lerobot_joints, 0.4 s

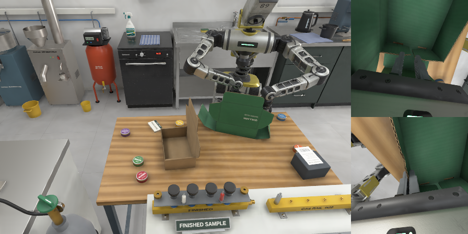R joints 76 19 -111 113 64 -73 15, 306 -32 54, 5 0 -100, 100 -7 5, 3. L joints 74 34 -97 98 79 -79 -29, 406 125 81, -9 1 -100, -99 7 9, 26. Torso joints 478. Base. Camera 1501 -129 883, -78 -18 -61, -23 97 1
{"right_j1.pos": 76.2, "right_j2.pos": 19.4, "right_j3.pos": -111.3, "right_j4.pos": 113.5, "right_j5.pos": 64.1, "right_j6.pos": -72.9, "right_j7.pos": 15.0, "right_grip.pos": 2, "left_j1.pos": 74.2, "left_j2.pos": 34.2, "left_j3.pos": -96.6, "left_j4.pos": 98.3, "left_j5.pos": 79.3, "left_j6.pos": -79.2, "left_j7.pos": -28.5, "left_grip.pos": 23, "t1.pos": 478.0, "forward.pos": 0.0, "left.pos": 0.0, "turn_left.pos": 0.0}

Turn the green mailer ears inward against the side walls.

{"right_j1.pos": 76.2, "right_j2.pos": 19.5, "right_j3.pos": -110.2, "right_j4.pos": 111.1, "right_j5.pos": 68.1, "right_j6.pos": -72.5, "right_j7.pos": 11.4, "right_grip.pos": 0, "left_j1.pos": 73.8, "left_j2.pos": 33.9, "left_j3.pos": -96.8, "left_j4.pos": 97.5, "left_j5.pos": 79.6, "left_j6.pos": -79.1, "left_j7.pos": -29.2, "left_grip.pos": 24, "t1.pos": 477.8, "forward.pos": 0.0, "left.pos": 0.0, "turn_left.pos": 0.0}
